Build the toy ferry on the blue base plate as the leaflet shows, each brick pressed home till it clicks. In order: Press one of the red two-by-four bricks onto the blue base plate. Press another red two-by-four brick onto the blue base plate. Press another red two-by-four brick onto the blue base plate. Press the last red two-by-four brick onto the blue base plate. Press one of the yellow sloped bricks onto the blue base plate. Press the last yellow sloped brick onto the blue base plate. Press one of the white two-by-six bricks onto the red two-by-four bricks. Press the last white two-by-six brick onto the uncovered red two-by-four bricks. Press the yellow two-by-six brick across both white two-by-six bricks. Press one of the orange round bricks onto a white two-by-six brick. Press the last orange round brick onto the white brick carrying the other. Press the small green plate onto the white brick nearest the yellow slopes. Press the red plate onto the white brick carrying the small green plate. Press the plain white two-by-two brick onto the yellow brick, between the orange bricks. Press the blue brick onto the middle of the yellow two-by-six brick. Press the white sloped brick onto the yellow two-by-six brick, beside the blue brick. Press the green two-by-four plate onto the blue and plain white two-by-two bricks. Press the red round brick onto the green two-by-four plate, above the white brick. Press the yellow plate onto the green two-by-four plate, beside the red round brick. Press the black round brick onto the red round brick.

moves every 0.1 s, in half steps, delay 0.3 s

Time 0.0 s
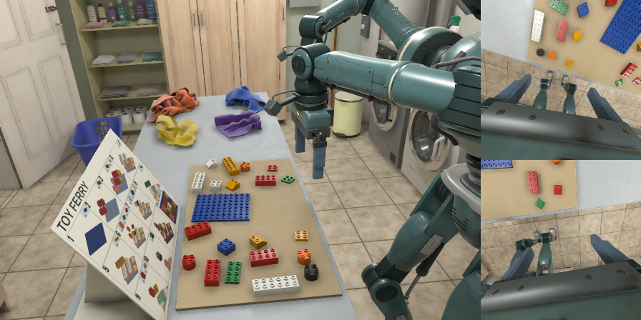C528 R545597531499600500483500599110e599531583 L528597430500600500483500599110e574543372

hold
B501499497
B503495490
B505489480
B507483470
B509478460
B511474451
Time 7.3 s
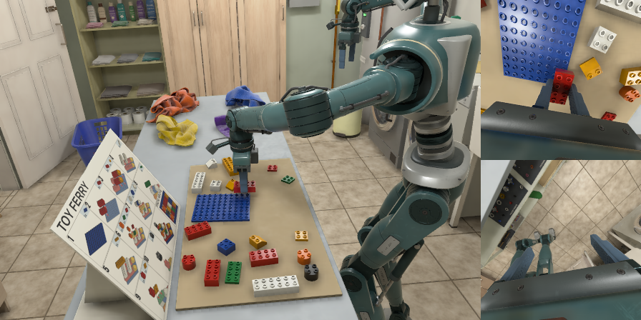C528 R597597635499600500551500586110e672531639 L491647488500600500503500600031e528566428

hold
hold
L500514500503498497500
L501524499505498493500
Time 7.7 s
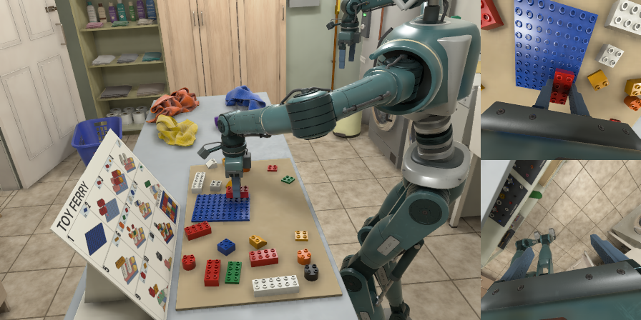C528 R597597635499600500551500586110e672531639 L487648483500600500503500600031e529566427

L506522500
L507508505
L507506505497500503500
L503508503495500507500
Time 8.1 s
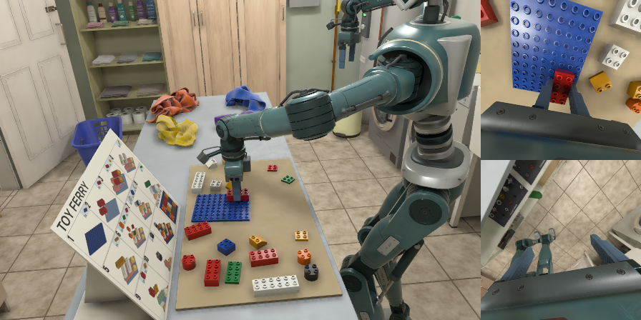C528 R597597635499600500551500586110e672531639 L487650483503600502502498600031e528567428

L500518500e491498508
L500528500499500501500
L501532499
hold
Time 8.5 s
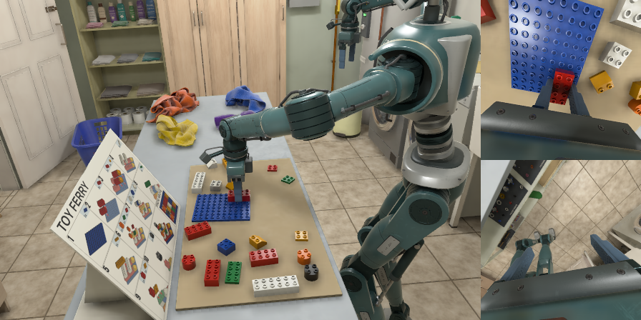C528 R597597635499600500551500586110e672531639 L488651484500600500502500600031e528567428

L503514500
L503502500
L503498500
hold
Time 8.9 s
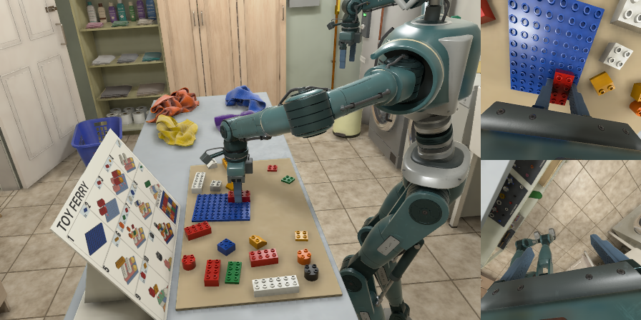C528 R598597635499600500551500586110e672531639 L488652484499600499502501600031e527567429

hold
hold
L500500500500500500514
hold
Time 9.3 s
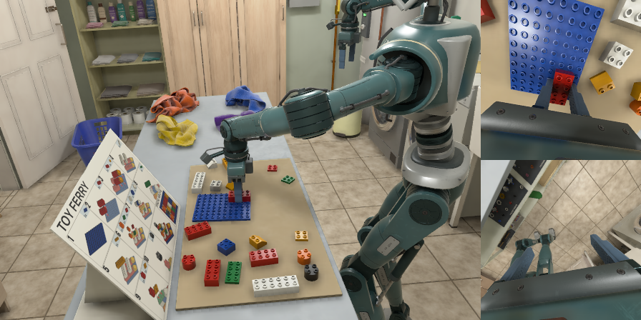C528 R597597635499600500551500586110e672531639 L488652484500600499502501600031e527567429

hold
hold
L499496499
L499480499
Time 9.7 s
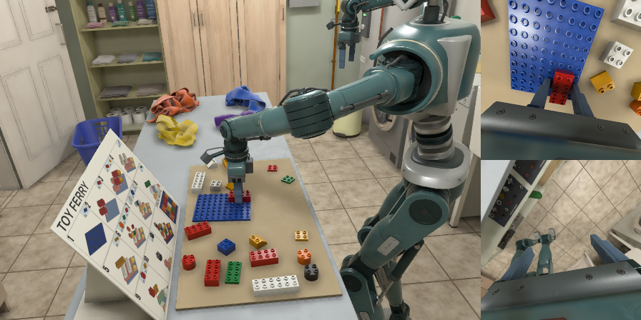C528 R597597635499600500551500586110e672531639 L488652484500600499502501600044e527567429

L500460492
L506454468500498500500
L515462439500496500500
L518480417500494500500
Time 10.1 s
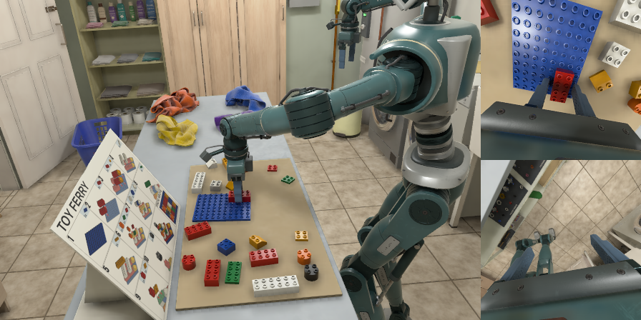C528 R597597635499600500551500586110e672531639 L488649484500600499502501600045e528566428

L520496405500492500500
L521506401500492500500
L521510401500492500500
L521510401500492500500
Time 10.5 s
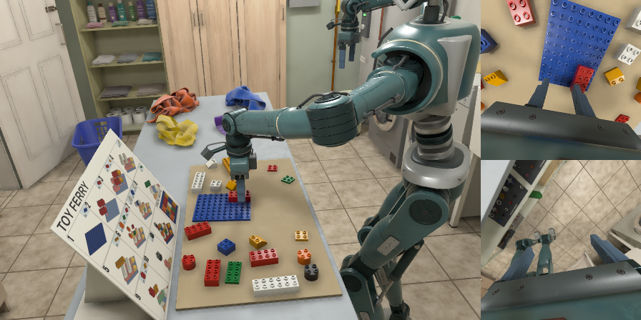C528 R597597635499600500551500586110e672531639 L491643470500600499499501600045e537566418

L520508402500492500500e570514464
L520508402500492500500e567516470
L520510402500492500500e564514475
L519508408500492500500e558512481
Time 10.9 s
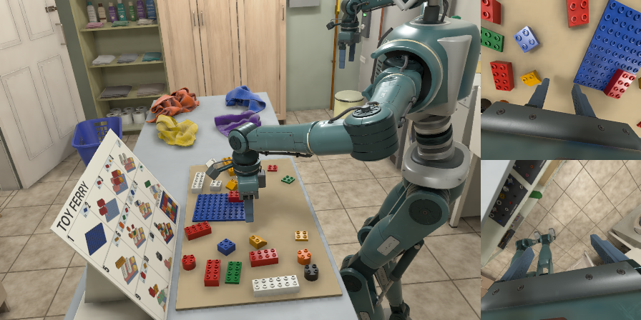C528 R597597635499600500551500586110e672531639 L495644451500600500493500600045e552569408

L517508420500494500500
L512506436500496500500
L508504455500496500500
L506502476
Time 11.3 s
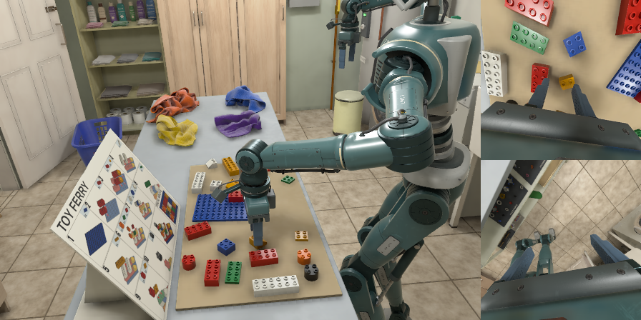C528 R597597635499600500551500586110e672531639 L501646429500600500487500599045e566572402

hold
hold
hold
L504508499
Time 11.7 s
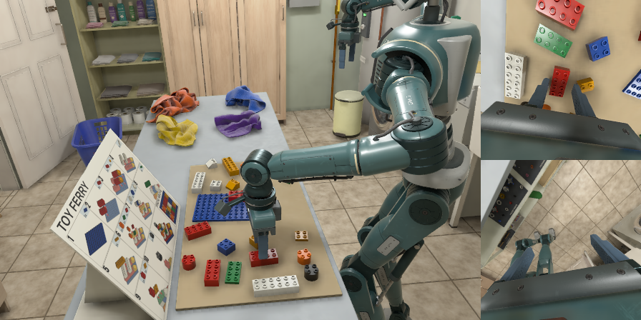C528 R597597635499600500551500586110e672531639 L503647421500600501485499599045e572572401

L507518496
L506526498
L501528499
L500522500
L500514500
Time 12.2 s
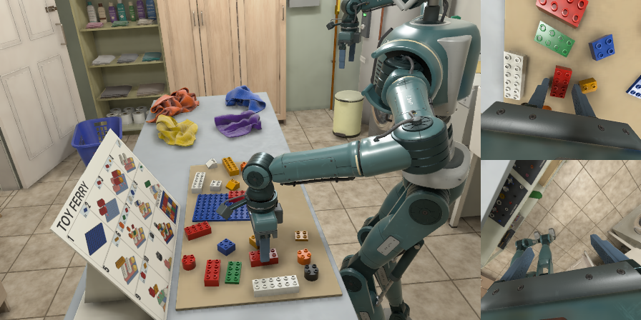C528 R597597635499600500551500586110e672531639 L503649420500600500485500599045e572572401

L500506500
hold
hold
L500500500499500501476
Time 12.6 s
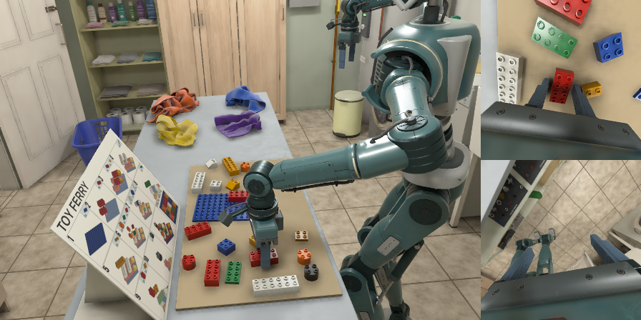C528 R597597635499600500551500586110e672531639 L504653420500600500485500599045e571572401

hold
hold
hold
hold
hold
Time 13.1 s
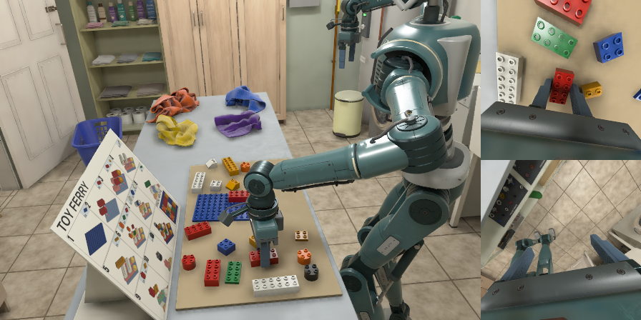C528 R597597635499600500551500586110e672531639 L504653420499600500485500599032e571572401

L500490500e507508499
L499470501
L495454518
L489450542500504497500
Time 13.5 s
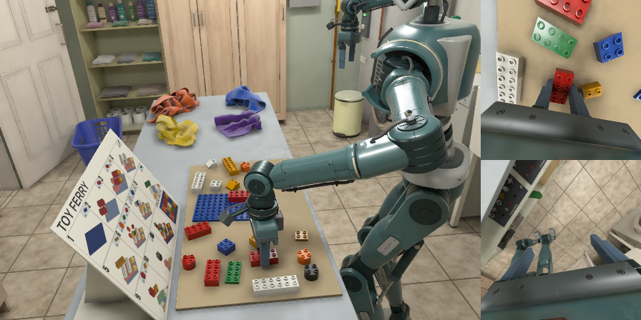C528 R597597635499600500551500586110e672531639 L504653420499600500485500599031e571572401

L481460565500508497500
L474476582500510500500
L472488592500510500500
L470494596500510500500
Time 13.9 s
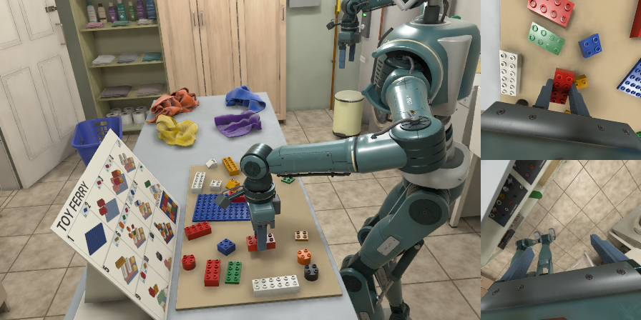C528 R597597635499600500551500586110e672531639 L502644426500600500487500599031e571572401

L470496596500510500500
L470496596500510500500
L472498589500508500500
L474500582500508500500
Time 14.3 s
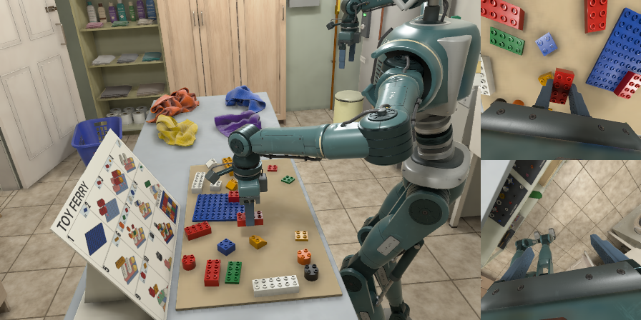C528 R597597635499600500551500586110e672531639 L495642445500600499494501600031e558570405

L479506564503506500500
L485512546503504500500
L491514526
L497508511500502500500
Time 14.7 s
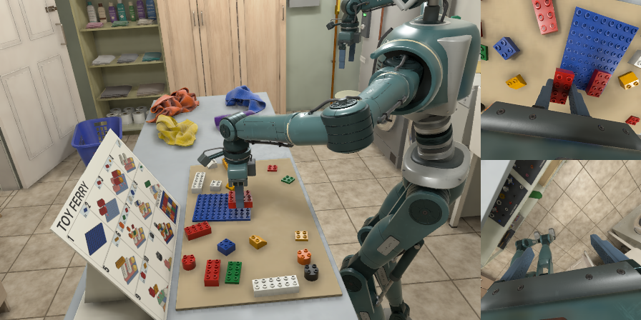C528 R597597635499600500551500586110e672531639 L489641463500600499500501600031e543567414

hold
hold
hold
L501520499496500498500
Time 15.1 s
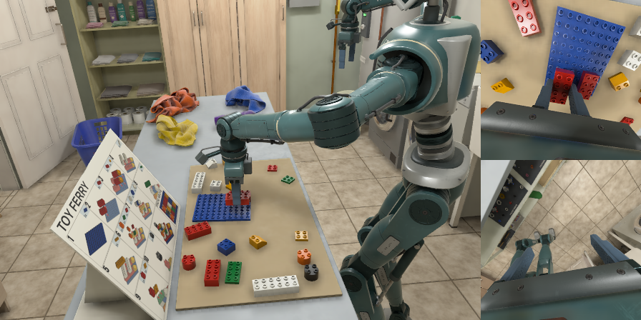C528 R597597635499600500551500586110e672531639 L488644468500600500502500600031e538567418

L501536499492500497500
L501538499492500497500e481498517
L500526500e487498509
L503514497e499498499
L506506495501500501500e507502493
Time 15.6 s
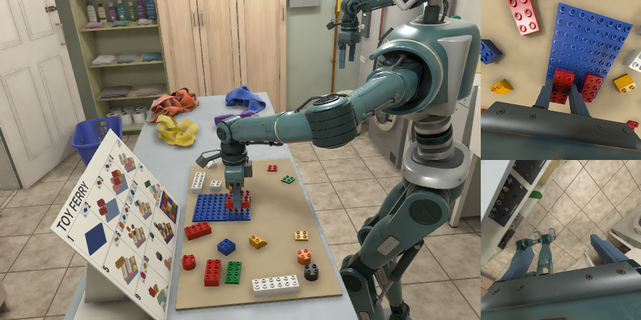C528 R597597635499600500551500586110e672531639 L488647468502600497502503600031e536567419

L506506495504500502500e512502489
L504508496507500505500e511502488
L503520497
L501530499
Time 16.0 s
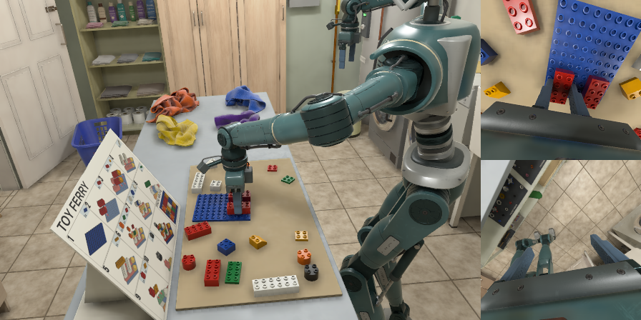C528 R597597635499600500551500586110e672531639 L488651468501600496502504600031e535567420

L501534499
hold
L503514497
L503502497
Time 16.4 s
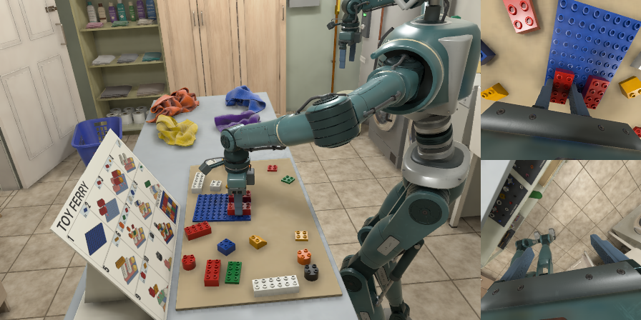C528 R598597635499600500551500586110e672531639 L488651468498600499502501600031e536567419

L501498499
L501498499
hold
hold
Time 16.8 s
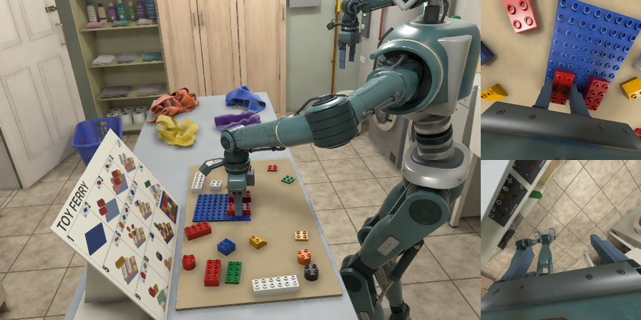C528 R597597635499600500551500586110e672531639 L488652467498600499502501600031e537568419

L500500500500500500514
hold
hold
hold
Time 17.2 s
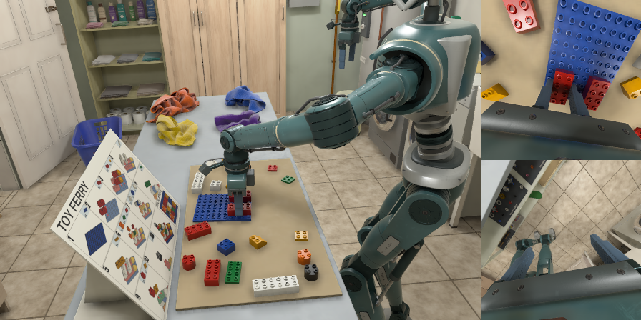C528 R597597635499600500551500586110e672531639 L489652467499600499502501600031e537568419

L500496500
L500480500
L495462497500498500500
L478458485500490500500
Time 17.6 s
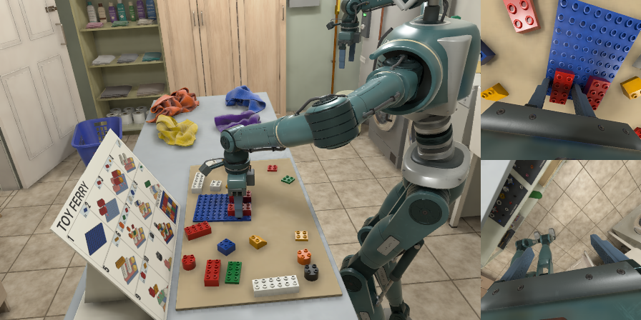C528 R597597635499600500551500586110e672531639 L489652467499600499502501600045e537568419

L458466471500482500500
L444482461501474499500
L436498455501468499500
L435508454500466500500
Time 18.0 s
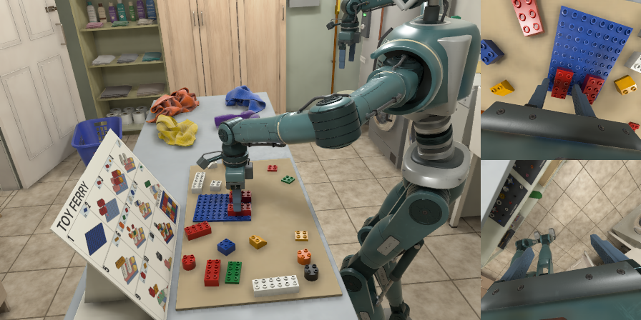C528 R597597635499600500551500586110e672531639 L488647467499600499501501600045e538567417

L435512457500466500500
L440512460500470500500
L448510463500474500500
L461508471500478500500e480498520
